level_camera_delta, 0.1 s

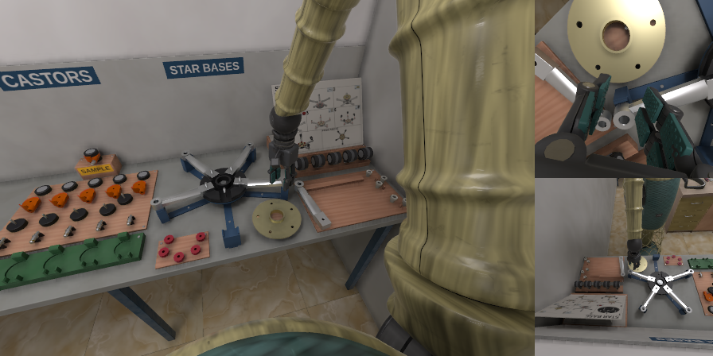R 50 500 554, 0 100 1, -78 0 63, 45. Base. Head -24 42. Camera 624, 0 66 75, 100 0 0

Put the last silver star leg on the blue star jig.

R520500490499482500500 B500500500 E501500
